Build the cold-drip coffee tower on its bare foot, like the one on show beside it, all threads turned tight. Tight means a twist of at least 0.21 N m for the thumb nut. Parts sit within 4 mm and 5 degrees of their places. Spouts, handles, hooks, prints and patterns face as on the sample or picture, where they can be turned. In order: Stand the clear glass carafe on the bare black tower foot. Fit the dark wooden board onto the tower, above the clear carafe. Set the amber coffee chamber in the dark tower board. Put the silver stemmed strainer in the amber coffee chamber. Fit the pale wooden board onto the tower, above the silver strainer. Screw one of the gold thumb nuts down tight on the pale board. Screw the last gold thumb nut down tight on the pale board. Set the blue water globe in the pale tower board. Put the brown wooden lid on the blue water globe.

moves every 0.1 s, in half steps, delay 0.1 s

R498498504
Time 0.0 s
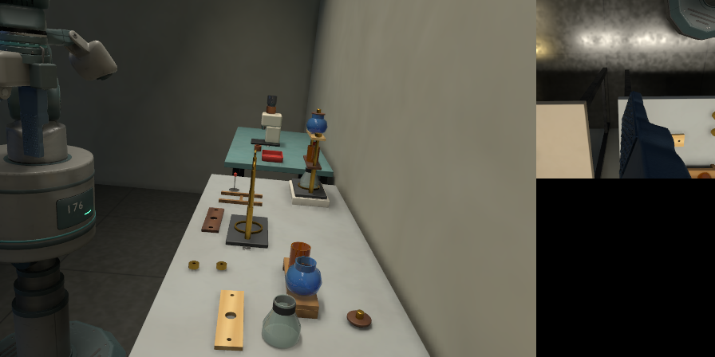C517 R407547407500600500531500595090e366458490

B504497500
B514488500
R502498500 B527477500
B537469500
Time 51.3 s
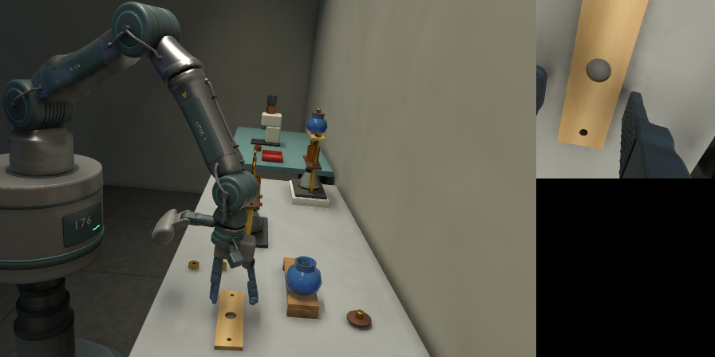C517 R483631444492600500400492498069e434494473

R500498504
hold
hold
R500510500
R500524500
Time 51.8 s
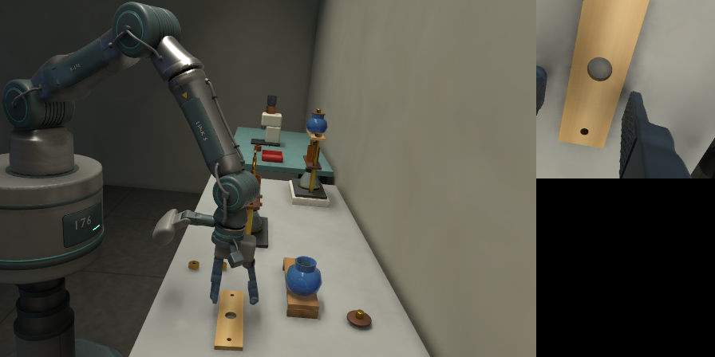C517 R483631444492600500400492498069e434494474

R500532500
R500528502
R502522502
R504516502
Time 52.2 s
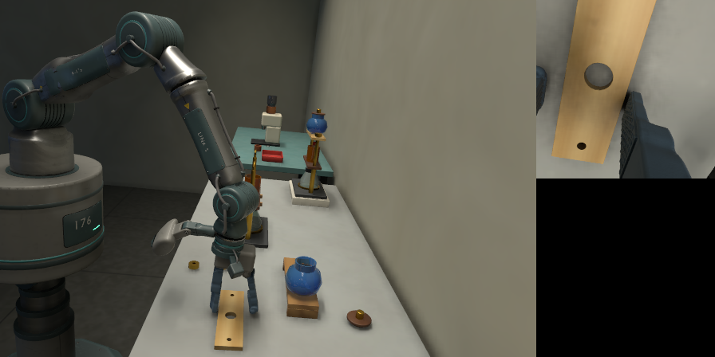C517 R483637444491600500400491498069e436498473

hold
hold
hold
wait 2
R498498500500500500475
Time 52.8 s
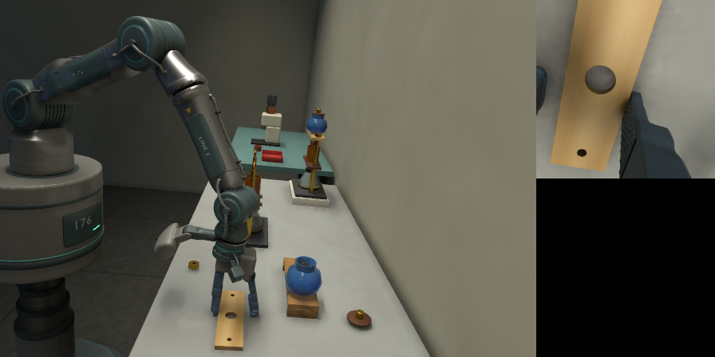C517 R484639444492600500400492498069e437500472

hold
hold
R498498502
hold
hold
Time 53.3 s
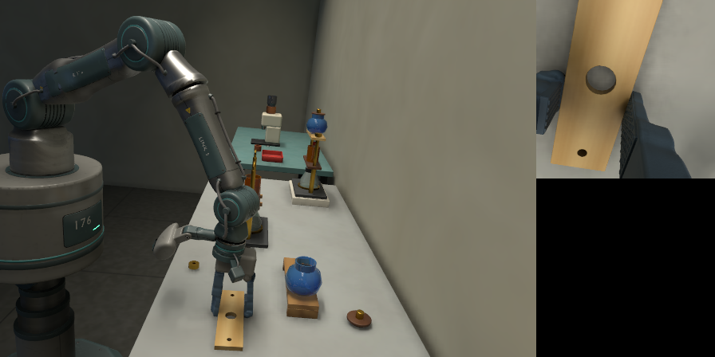C517 R484639444492600500400492498055e437500472

hold
R500474504
R503446508
R516414522
R528402539
R542404557
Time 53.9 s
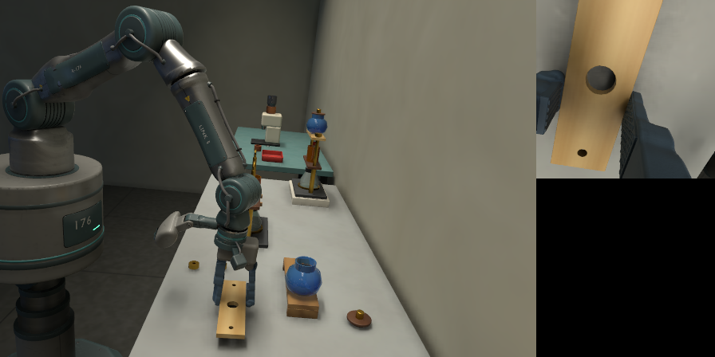C517 R485630446492600500400492498055e435494475

R548416570
R556430579
R559438585500502500500
R558444589
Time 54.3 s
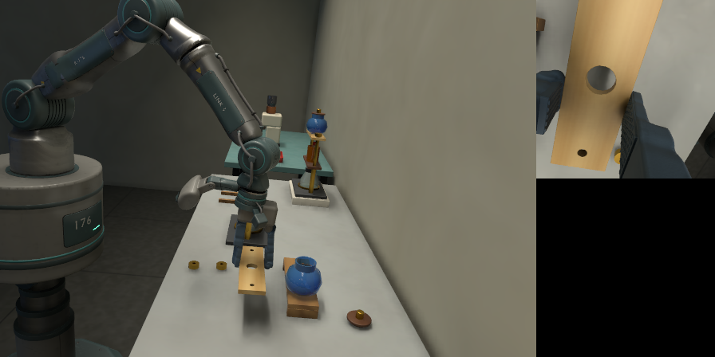C517 R495613458491600499400491498055e434486485

R556446591
R550446592502500500500
R546444594
R537442597
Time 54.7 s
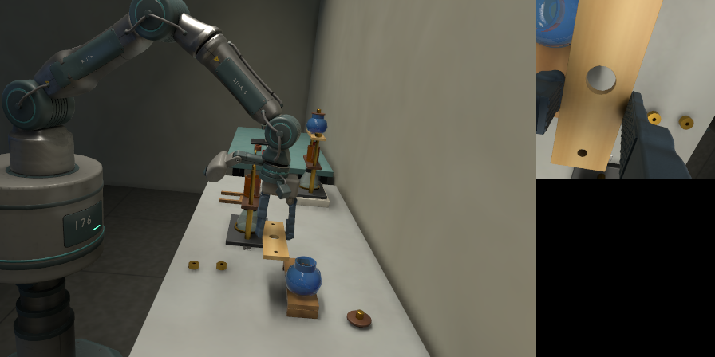C517 R507603476491600499400491499055e436484496

R531440600
R521440601500502498500
R511440602
R499442602
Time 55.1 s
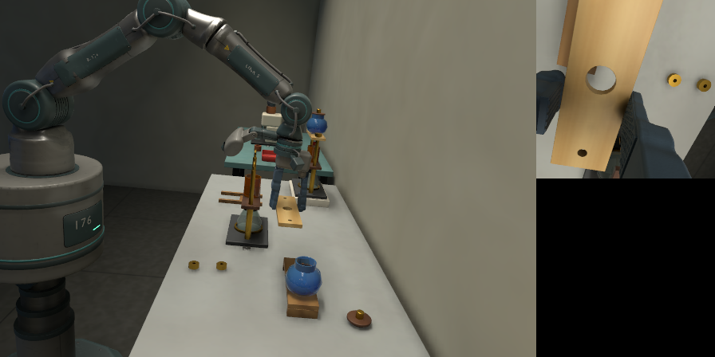C517 R514591496491600499400491499055e436482506

R490442604502500500500
R479444600
R469444599
R457444596
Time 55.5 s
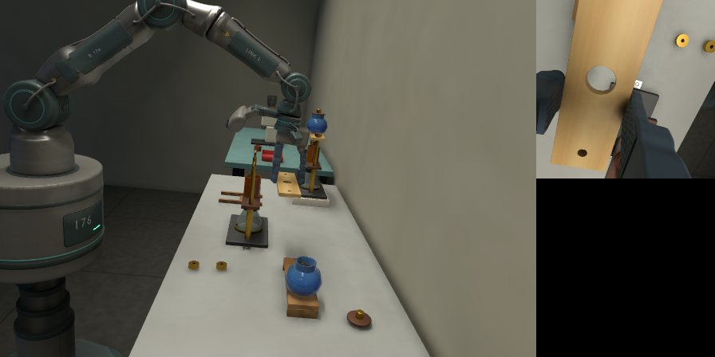C517 R513580517491600500400491500055e432476517

R449446595502502500500
R445448592
R445450594
R445458596
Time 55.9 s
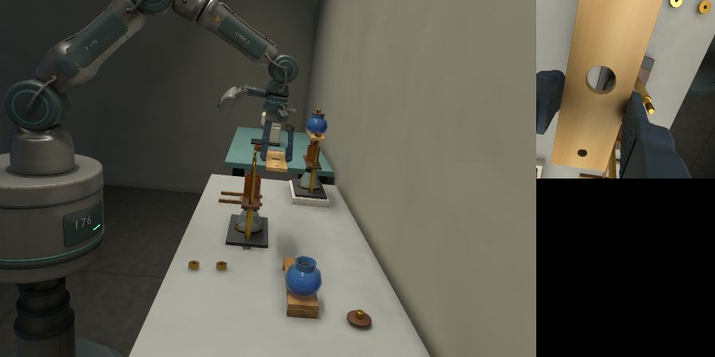C517 R504570537492600500400492501055e423468525

R445470594
R451496581
R461520564
R476536538
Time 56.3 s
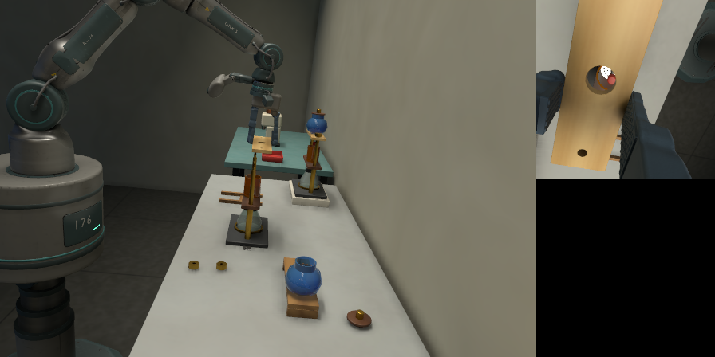C517 R494564556492600500400492501055e415463532

R488532515
R494518501
R496504500500502500500
hold
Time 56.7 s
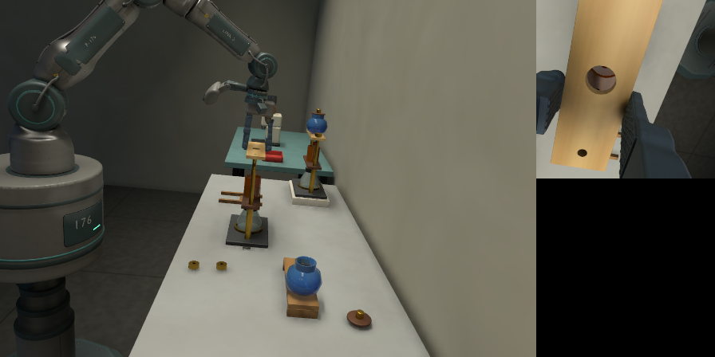C517 R491571561491600501400491501055e416464535

hold
R498498498
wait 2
R496498496
R495498493
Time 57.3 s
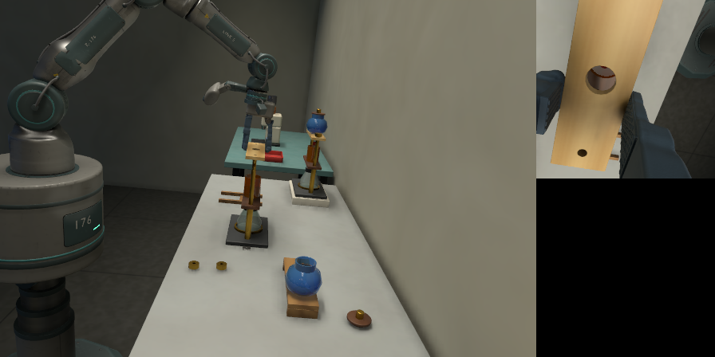C517 R491571561491600500400491501055e416464535

hold
hold
R498496500
hold
hold
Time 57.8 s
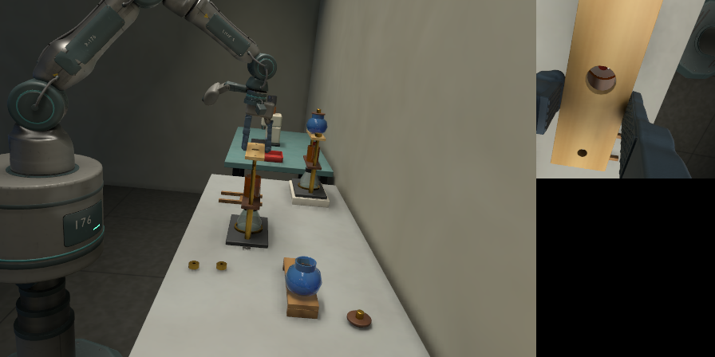C517 R491571561491600500400491501055e416464535

R498500500
R498502500
R496504500
R496504500
R496506500
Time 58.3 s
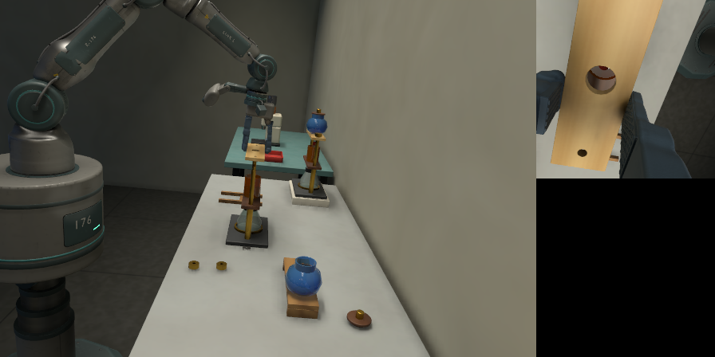C517 R491572561491600500400491501055e416464535

R498508500
R498508498
R498508498
R496508498
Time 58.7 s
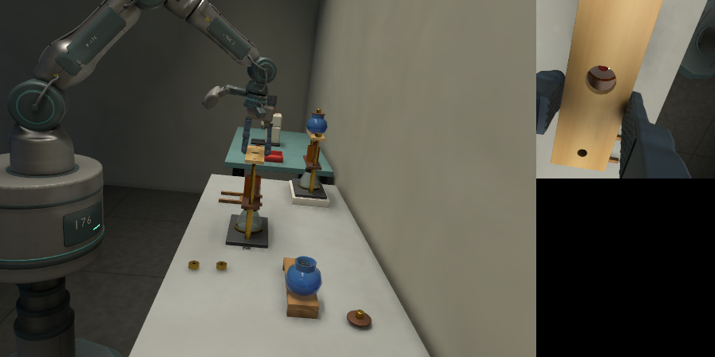C517 R491574561491600500400491501055e417465535

R496508500
R498508500
R498508500
R498508498
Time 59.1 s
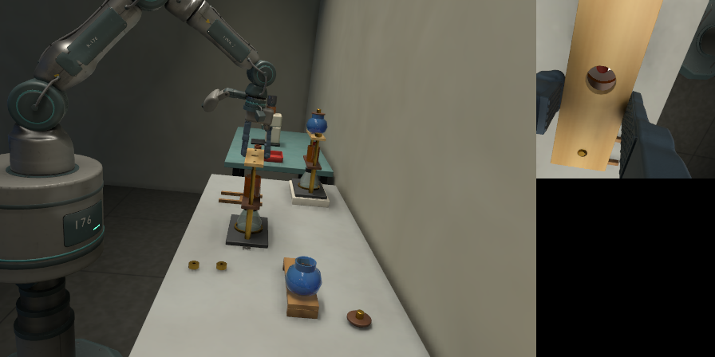C517 R491577561491600500400491501055e418465535

R496508498
R496512498
R498498498500500500500
hold
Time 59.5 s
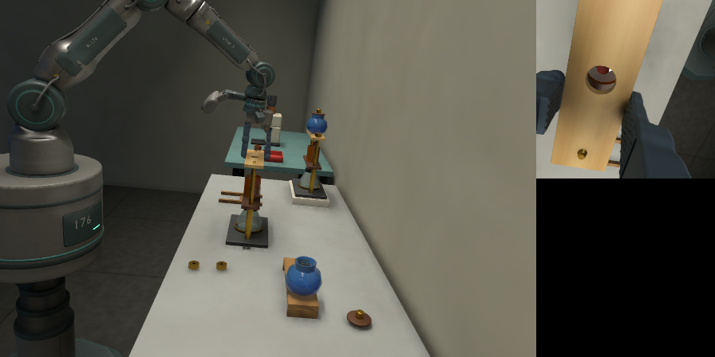C517 R491578561492600500400492501055e418465536

hold
hold
hold
hold
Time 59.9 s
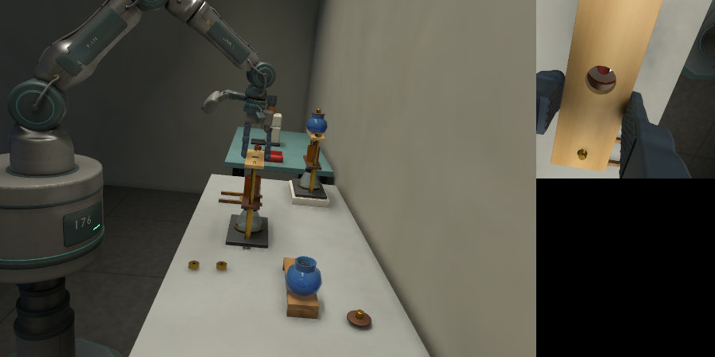C517 R491578561492600501400492501055e418465535

R496496500
hold
hold
R496500498500498500500
R496506498
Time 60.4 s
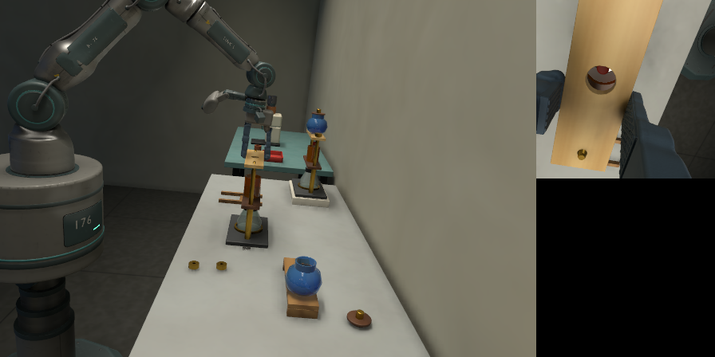C517 R491578561492600500400492502055e418465536

R498508498
R498508500
R498508500
R496508500
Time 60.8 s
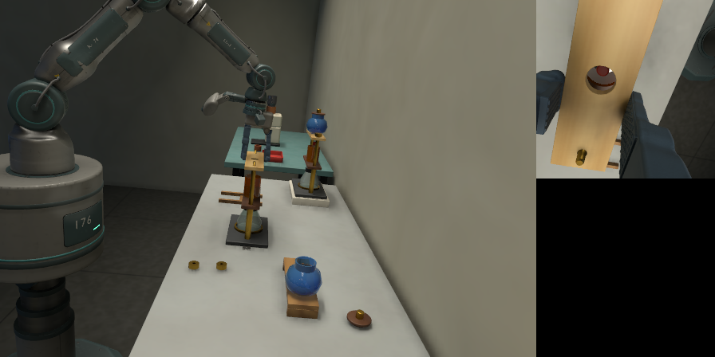C517 R491579561491600500400491501055e418466536

R496504500
hold
hold
R498498500500500500500
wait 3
R498496500
hold
hold
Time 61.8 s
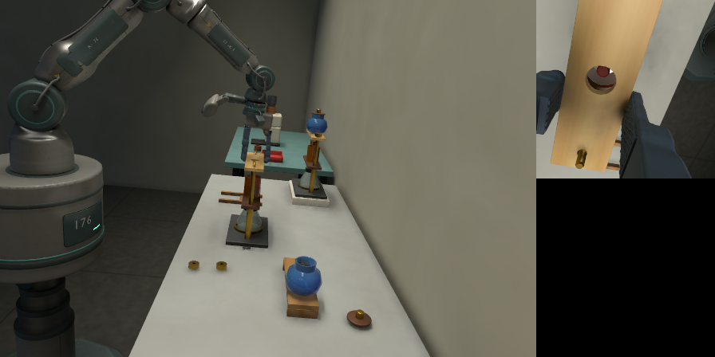C517 R491580561492600500400492501055e419466536

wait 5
R498496500500500500512
hold
hold
R498498498
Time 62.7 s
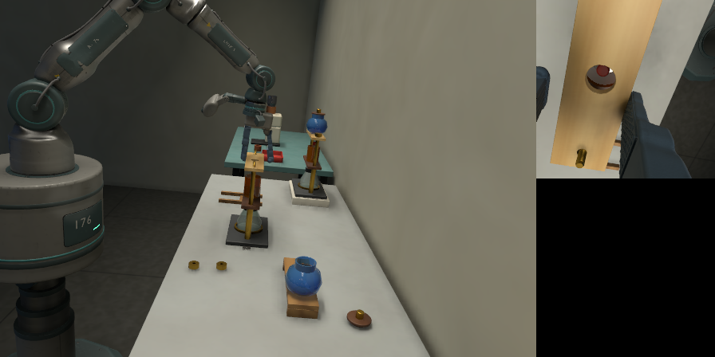C517 R491580561492600500400492501067e419466536

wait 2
R494484497
R491470493502500502500
R487448470502498500500
R486440444500494500500
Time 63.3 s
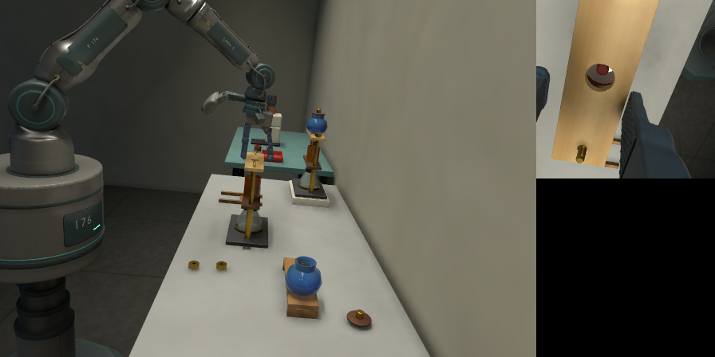C517 R490578561491600500400491501067e417465535

R482450413500490498500
R480474395500488498500
R477492383500488498500
R477498383500488498500
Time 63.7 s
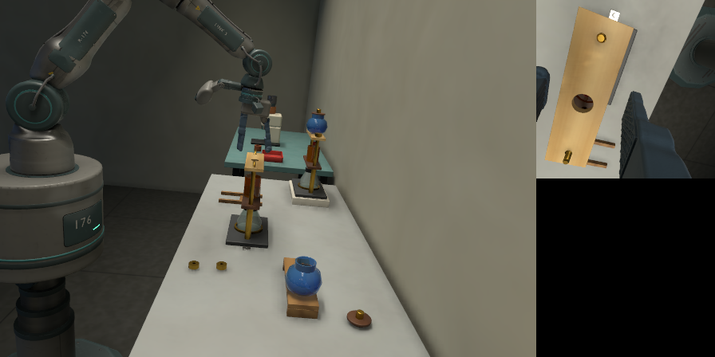C517 R487569545492600501400492495067e411459527

R477502383500488498500
R477506383498488496500
R479520385498488496500
R478538391498488498500
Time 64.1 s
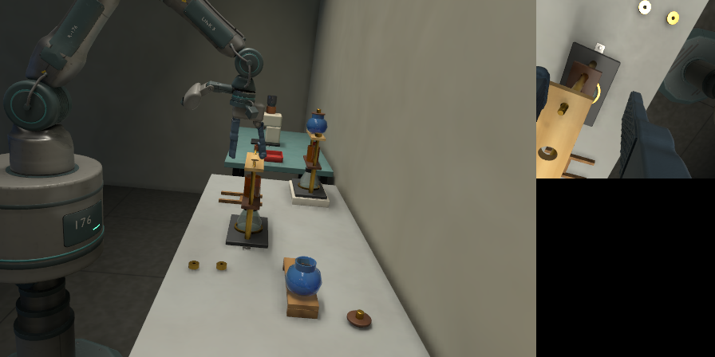C517 R483570522494600501401494487067e406455518

R481560403498488498500
R483576416498488498500
R486592432498488498500
R488600444498488498500
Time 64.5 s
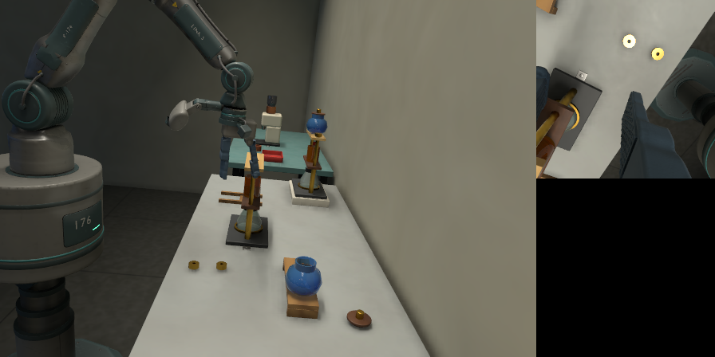C517 R479581502496600501403496478067e408456510

R491608459498488498500
R493610469498488496500
R492614479498488496500
R494612483498488496500
